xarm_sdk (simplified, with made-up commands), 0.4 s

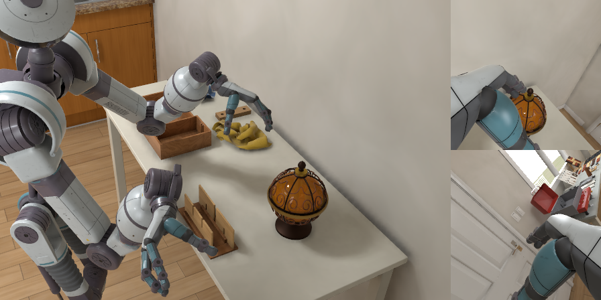R 490 -588 479, 69 -68 -25, -70 -72 0, 119, tips 21 -14 152, 30 130 154, 6 130 155. L 646 80 405, 14 -63 -76, -98 -22 0, 119, tips 21 14 152, 33 -129 153, 9 -130 155. Base. Camera 558 -1369 1379, 1 80 -59, 100 1 2
right.set_servo_cartesian([489.7, -587.6, 478.8, 180.0, -75.7, -44.3])
right.set_gripper_position(850)
right.move_thumb(21.3, -13.6, 151.9)
right.move_index(29.9, 129.6, 153.6)
right.move_middle(5.7, 130.2, 154.5)
left.set_servo_cartesian([646.3, 79.6, 405.0, -179.9, -40.4, -77.5])
left.set_gripper_position(850)
left.move_thumb(21.3, 13.7, 151.7)
left.move_index(33.5, -129.4, 153.5)
left.move_middle(9.1, -130.0, 154.5)
base.move(0.0, 0.0, 0.0)

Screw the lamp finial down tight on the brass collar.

finish()
